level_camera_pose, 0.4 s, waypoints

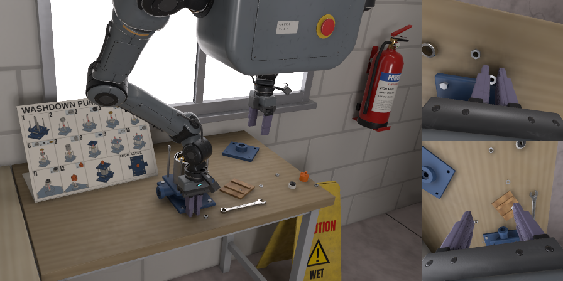R 214 582 1383, 0 100 0, 48 0 -87, 68. L 9 775 1133, 0 100 0, -88 0 -48, 15. Base. Camera 1570, 4 42 91, 100 -9 0
R553645596500600500548500413068 L502694533500600500412500452015 B500500500

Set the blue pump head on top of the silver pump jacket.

L503694529500600500412500452011
